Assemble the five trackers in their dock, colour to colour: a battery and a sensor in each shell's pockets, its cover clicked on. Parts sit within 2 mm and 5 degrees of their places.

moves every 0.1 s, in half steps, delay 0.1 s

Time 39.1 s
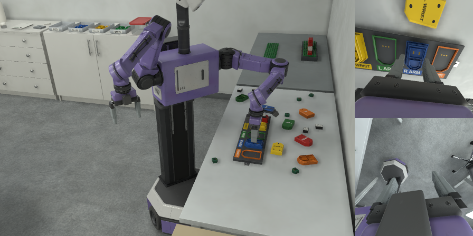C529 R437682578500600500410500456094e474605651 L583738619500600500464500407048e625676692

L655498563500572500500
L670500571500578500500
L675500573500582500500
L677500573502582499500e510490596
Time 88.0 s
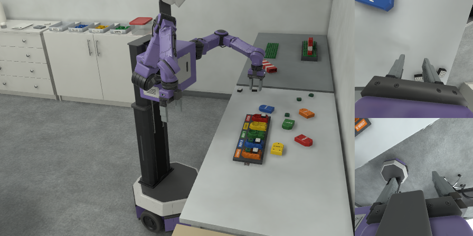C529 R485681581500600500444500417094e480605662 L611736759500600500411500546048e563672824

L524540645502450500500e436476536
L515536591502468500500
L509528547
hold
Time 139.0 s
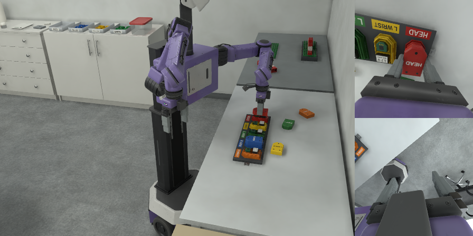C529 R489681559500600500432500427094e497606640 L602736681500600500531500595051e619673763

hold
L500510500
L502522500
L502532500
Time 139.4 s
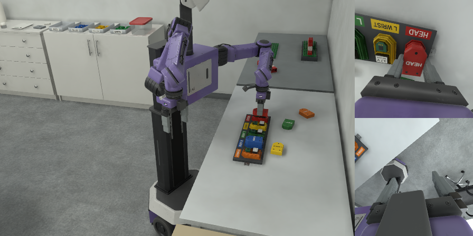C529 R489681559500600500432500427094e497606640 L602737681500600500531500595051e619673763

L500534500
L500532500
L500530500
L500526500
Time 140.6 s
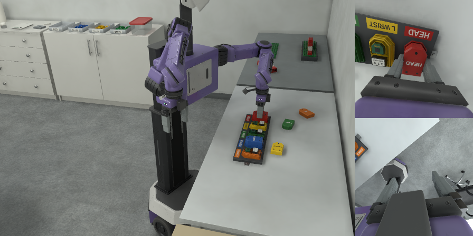C529 R489681559500600500432500427094e497606640 L602740681500600500531500595051e619674762

hold
L500504500
L500508500
hold
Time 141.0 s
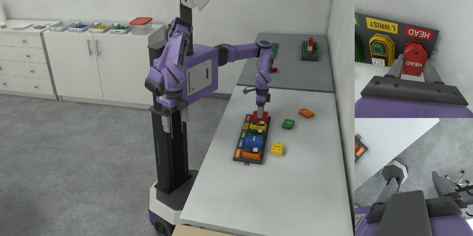C529 R489681559500600500432500427094e497606640 L602741681500600500531500595051e619674762

L500506500500500500510
hold
hold
hold
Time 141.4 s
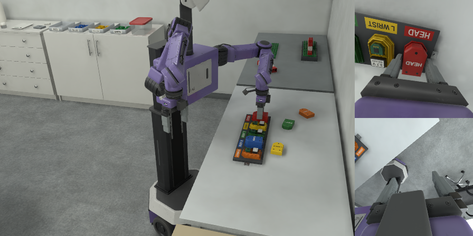C529 R489681559500600500432500427094e497606640 L602742681500600500531500595061e619674762

L500496502
L500480500
L502462500500498500500
L512456494500488500500
L526460489500470500505
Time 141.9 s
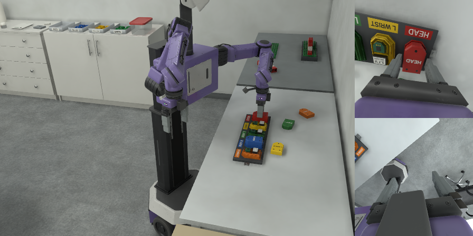C529 R489681559500600500432500427094e497606640 L602738681500600500530500595061e619674763

Re502500500 L553474476500440500500e505502486
L575488465500412500500e509506474
L594496458500390500500e509514464
L604502454500380500500
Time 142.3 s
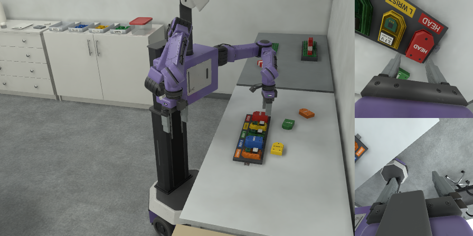C529 R489681559500600500432500427094e497606640 L611734677500600500494500600066e620673761

L606512452500376500500
L604524454500380500500
L590538459500396498500
L569546469500418498500
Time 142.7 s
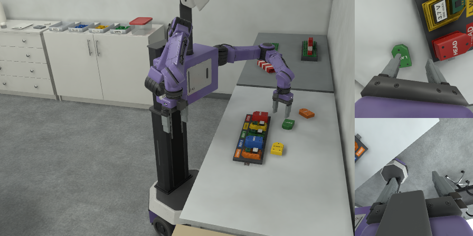C529 R489681559500600500432500427094e498606640 L631737668499600501426499567066e622676751

L543542480498450498500
L522532491498474498500
hold
hold
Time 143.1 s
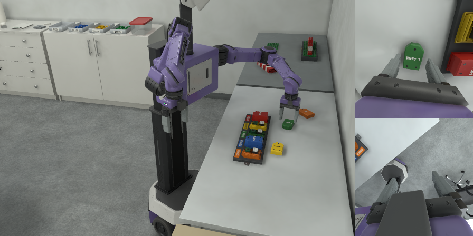C529 R489681559500600500432500427094e498606640 L636742666500600500413500549066e623678748

L500502500
hold
hold
L500522500
L500542500
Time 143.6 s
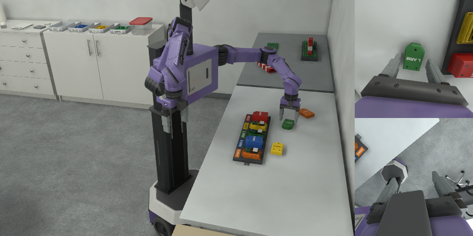C529 R489681559500600500432500427094e498606640 L636744665500600500412500548066e623679748

L500544500
L500528500500500500460
L500510500500500500460
L498502500500500500460
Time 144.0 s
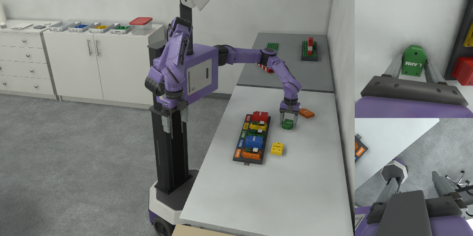C529 R489681559500600500432500427094e498606640 L636749666500600500412500548051e622681747

L498502500500500500490
L500496500500500500490
L500472500500500500490e500496506
L498442498500502500500e502484502
L484424491500512500500e502478502
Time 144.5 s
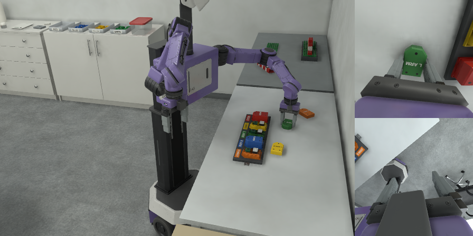C529 R489681559500600500432500427094e498606640 L636748666500600500412500548051e622681747

L465424483500528500500
L431440463500556500500
L400456444500582500500
L377474431502604500500
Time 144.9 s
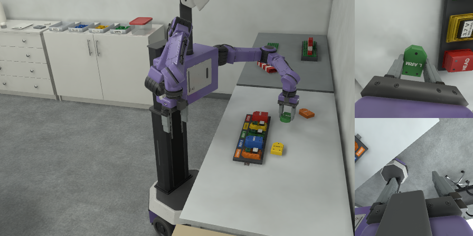C529 R489681559500600500432500427094e498606640 L631736663500600500420500560051e623677746

L363488425502614500500
L359496423500618500500e498494406
L359500425500616502500
L373500431500604502500
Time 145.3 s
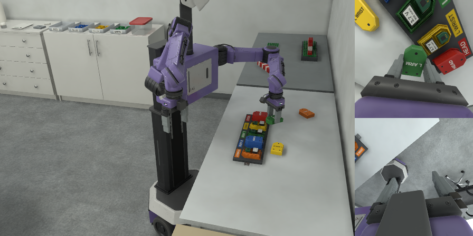C529 R489681559500600500432500427094e498606640 L607733649501600500480500598051e623674729

L392502442500588502500
L427508461498560500500
L459514478498534500500
L482516491
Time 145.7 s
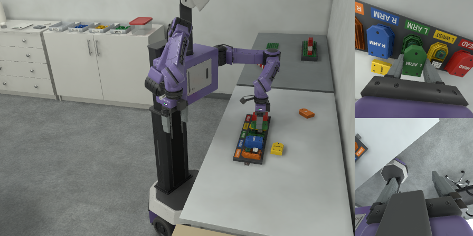C529 R489681559500600500432500427094e498606640 L590733640500600500525499597051e621672718

L494514498
hold
L500504500500500500500
hold
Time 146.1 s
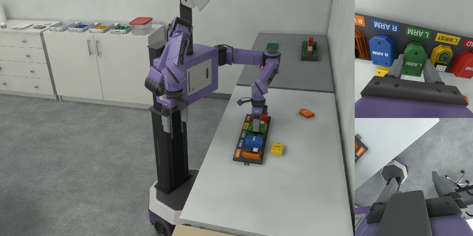C529 R489681559500600500432500427094e498606640 L588736639500600500531500595051e621673716

hold
L500512500
L500524500
L500532500
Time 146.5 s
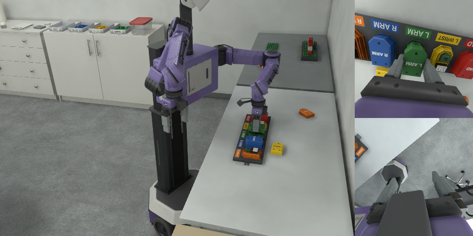C529 R489681559500600500432500427094e498606640 L588737639500600500531500595051e621674716

L500534500
L500532500
L500530502
L500526500
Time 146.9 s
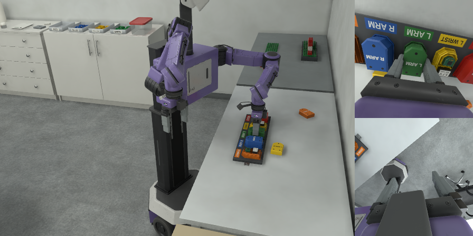C529 R489681559500600500432500427094e498606640 L588742639500600500531500595051e620676716

L502522500
L502506500
L502492500
L502488500
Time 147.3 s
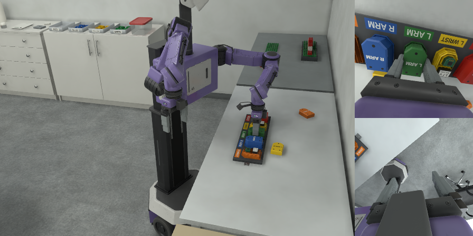C529 R488681560500600500432500427094e498606640 L588742639500600500531500595051e620676716

hold
hold
hold
hold
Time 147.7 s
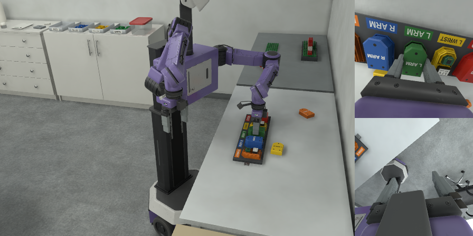C529 R489681559500600500432500427094e498606640 L588740639500600500531500595051e620675716

hold
L498504500
L498508500
hold
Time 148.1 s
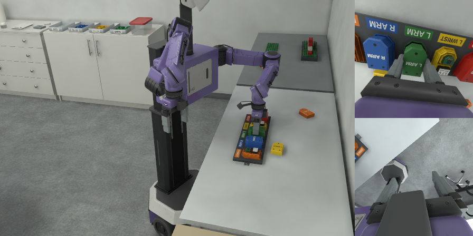C529 R489681559500600500432500427094e498606640 L588741639500600500531500595051e620675716

L500506500500500500510
hold
hold
hold
L500496500e500508502
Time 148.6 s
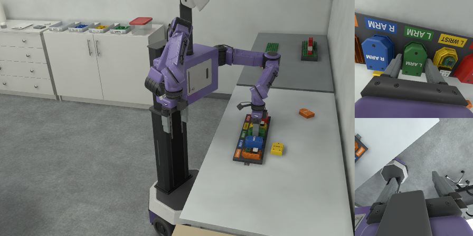C529 R489681559500600500432500427094e498606640 L588742639500600500531500595061e620676716

L500480500
L502464498500498500500
L506456492500488500500
L513460480500472500505
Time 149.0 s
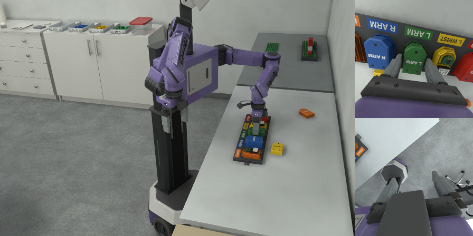C529 R489681559500600500432500427094e498606640 L588739639500600500531500595061e620675716

L525472461500444500500
L538486441500416500500
L547496428500396502500
L551500420500386500500
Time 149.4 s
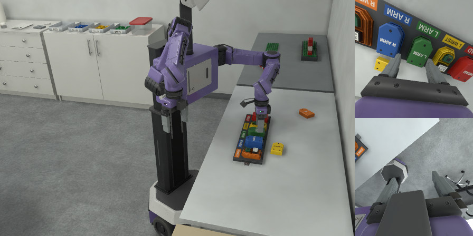C529 R489681559500600500432500427094e498606640 L592734634500600500504500600066e619674713

L553502418500382500500e470520439
L553502418500382500500e466522439
L551514424498388500500e464528441
L547524432498398498500e462528445
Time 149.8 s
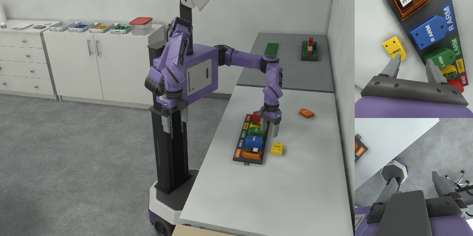C529 R489681559500600500432500427094e498606640 L601734620499600501441499581066e615677702

L536538449498424498500
L523546467500452498500
L511542482500476498500
L504530492
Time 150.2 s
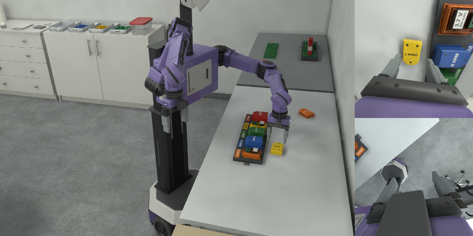C529 R489681559500600500432500427094e498606640 L607739611499600500410499543066e609681694

L500518498
L500508500498500500500
hold
hold
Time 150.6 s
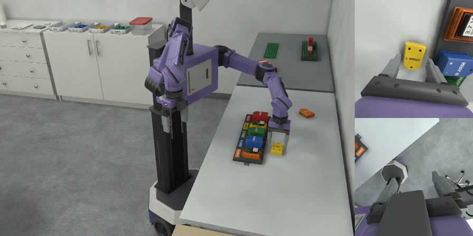C529 R489681559500600500432500427094e498606640 L608743610500600500408500539066e608683693

hold
L500522502
L502542502
L502544502
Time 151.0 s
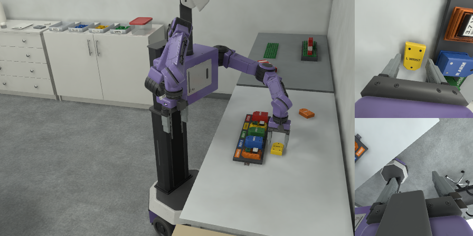C529 R489681559500600500432500427094e498606640 L608743610500600500408500539066e608684693

L500528500500500500460
L500510500500500500460
L500502500500500500460
L500502500500500500490
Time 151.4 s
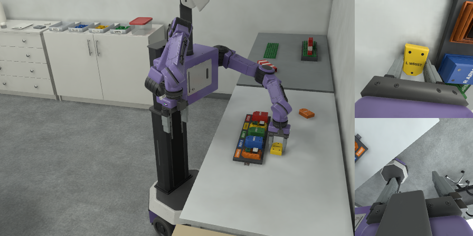C529 R489681559500600500432500427094e498606640 L608749610500600500408500539051e607686693

L500496500500500500490
L500470500500500500490
L500440502500496500500
L497422514500486500500
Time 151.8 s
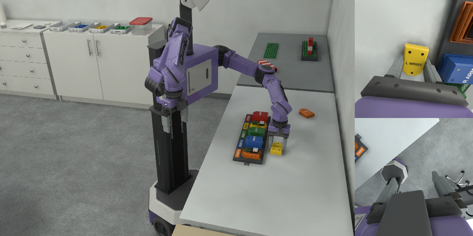C529 R489681559500600500432500427094e498606640 L608748610500600500408500539051e607686693

L493422530500472500500
L486436560500446500500
L479452585500422500500e545502574
L474472605502402502500e546520596
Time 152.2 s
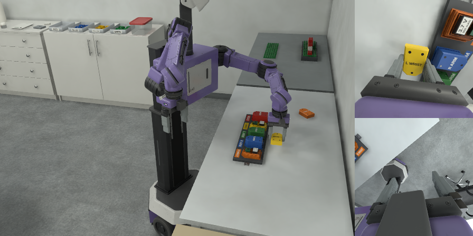C529 R489681559500600500432500427094e497606640 L607735616500600499402500520051e614680702

L472486617502392502500e540532602
L469496621502388502500e532534601
L469500621502386500500e524538603
L469502621502386500500
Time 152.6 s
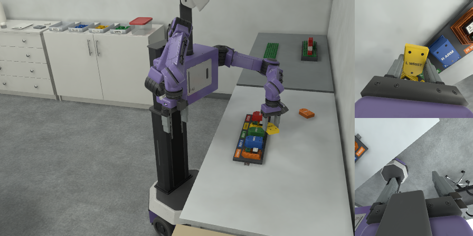C529 R489681559500600500432500427094e497606640 L602732635500600499408500460051e620686719

L469502619502388500500
L472502609502398502500
L476504593502414502500
L484512563502440502500
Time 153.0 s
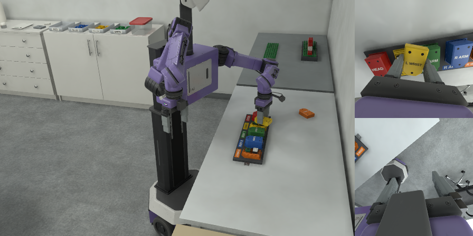C529 R489681559500600500432500427094e498606640 L597732654500600499449499414051e621691735

L491520536502464500500
L495522516
L498518506
L500512502
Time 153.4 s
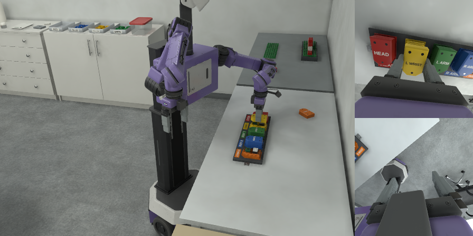C529 R489681559500600500432500427094e498606640 L595734660500600500468500405051e621693739

L500506500
hold
hold
L500512500
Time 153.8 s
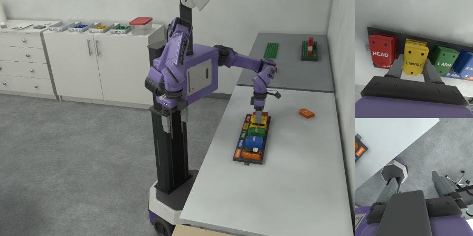C529 R489681559500600500432500427094e498606640 L595736660500600500469500405051e620694739

L498524500
L498532500
L500532500
L500532500
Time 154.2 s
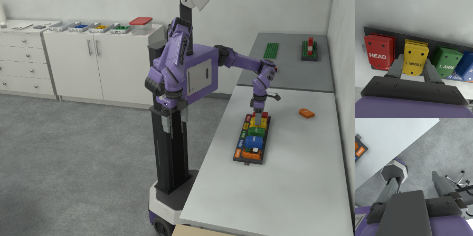C529 R489681559500600500432500427094e498606640 L595740660500600500469500405051e620695740

L500530500
L500526500e494516504
L500522500e494516502
L500506500
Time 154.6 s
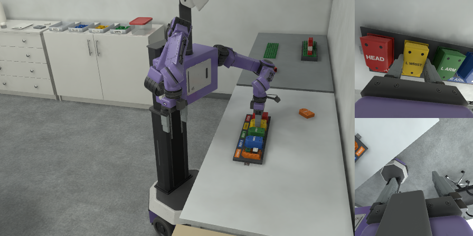C529 R488681560500600500432500427094e498606640 L595742660500600499469499405051e619696740

L500492500
L500488500
hold
hold
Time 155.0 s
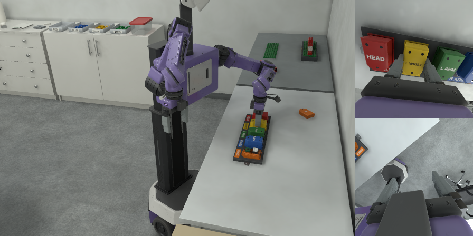C529 R489682559500600500432500427094e498606640 L595741660500600500469500405051e619697740

hold
hold
hold
L500504500
